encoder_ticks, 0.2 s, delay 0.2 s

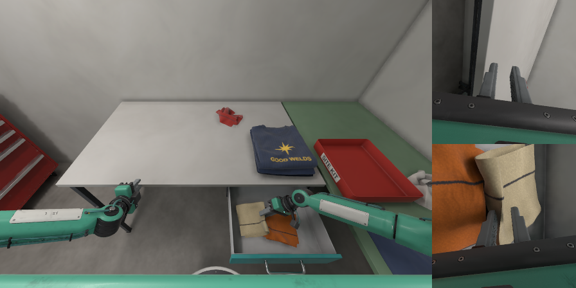R joints 35 57 -79 97 96 -39 18, 436 -231 688, -1 61 -79, -1 79 61, 22. L joints 65 70 -118 126 -27 -63 26, 501 344 851, 89 3 -46, 46 4 89, 20. Torso joints 676. Base. Head 0 45. Camera 135 1 1469, 71 0 -71, 0 -100 0
2451,2701,1154,3156,3141,1602,2247,22,2786,2844,702,3480,1738,1336,2348,20,676,0,0,2048,2049,2560

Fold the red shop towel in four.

2450,2739,1172,3172,3174,1583,2218,22,2786,2844,702,3480,1738,1336,2348,20,676,0,0,2048,2049,2560
